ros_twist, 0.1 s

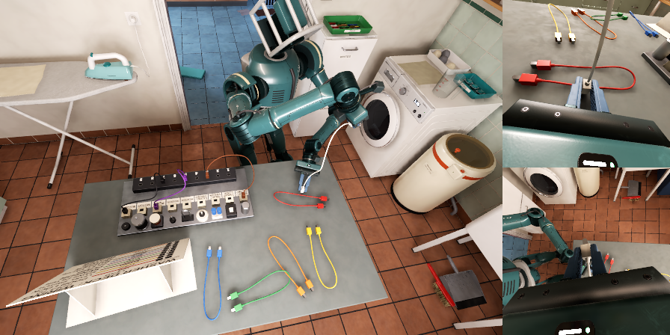R 488 -115 419, 17 55 -82, 95 -31 -1, 17. L 461 -200 31, 47 -76 -45, -86 -51 -2, 16. Base. Camera 651 -783 968, -38 43 -82, 69 72 6

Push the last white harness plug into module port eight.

right_twist: {linear: {x: 0.000, y: 0.000, z: 0.000}, angular: {x: 0.00, y: 0.00, z: 0.00}}
right_gripper: {position: 0.000}
left_twist: {linear: {x: 0.000, y: 0.000, z: 0.000}, angular: {x: 0.00, y: 0.00, z: 0.00}}
left_gripper: {position: 0.000}
cmd_vel: {linear: {x: 0.000, y: 0.000}, angular: {z: 0.00}}
